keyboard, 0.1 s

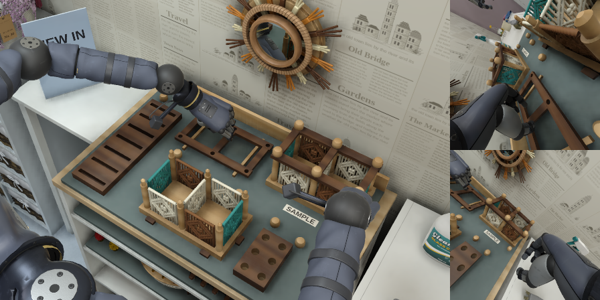R 237 914 585, 0 100 1, 46 -1 89, 9, tips 15 30 124, 15 64 125, 6 44 74, -10 40 66, -21 39 59. L 3 1057 958, 23 91 35, -83 0 56, 19, tips 15 -23 124, 16 -70 125, 6 -43 74, -10 -40 66, -21 -39 60. Base. Camera 1931, 1 76 65, 100 -1 0

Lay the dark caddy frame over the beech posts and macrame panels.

L> f5 w1 i1
